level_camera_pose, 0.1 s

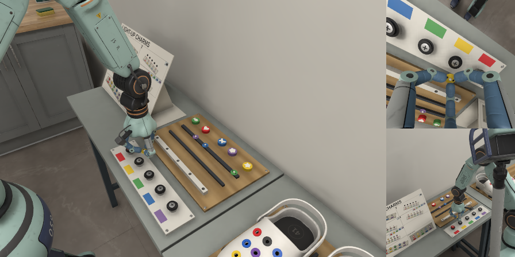R -162 597 630, 0 100 0, -56 0 83, 15, tips 0 -17 132, 14 8 133, -13 7 132. Base. Camera 640, -1 63 78, 100 2 0
R460649408500600500444500583015t500500500i500500500m500500500 B500500500

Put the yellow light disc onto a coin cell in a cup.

R459649407500600499444500583001t500502499i495497497m505498497
